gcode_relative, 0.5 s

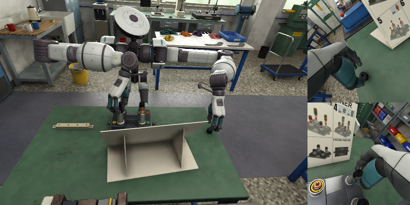R 692 -61 148, 0 2 -100, 77 -64 -1, 22, tips 21 38 153, 35 80 154, 9 80 154. L 727 453 63, 0 0 -100, -100 0 0, 39, tips 22 -28 153, 33 -87 155, 9 -88 155. Base. Camera 1422 33 717, -81 9 -58, 7 100 6

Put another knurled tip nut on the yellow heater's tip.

T1 G91 G1 X2.6 Y-0.2 Z0.9 A0.0 B0.1 C-49.3 S7.2
T2 G91 G1 X0.0 Y0.0 Z0.0 A0.0 B0.0 C0.0 S38.9
